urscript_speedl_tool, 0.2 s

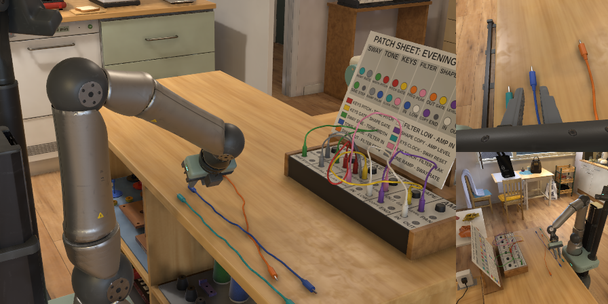R -71 630 1322, -30 71 64, 91 0 42, 21. Base. Camera 677, 0 39 92, 100 0 0

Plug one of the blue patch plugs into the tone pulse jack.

speedl(in_tool([0.024, 0.004, 0.107, 0.06, 0.00, -0.05]), a=5)
rq_move(206)
set_base([0.000, 0.000, 0.00])
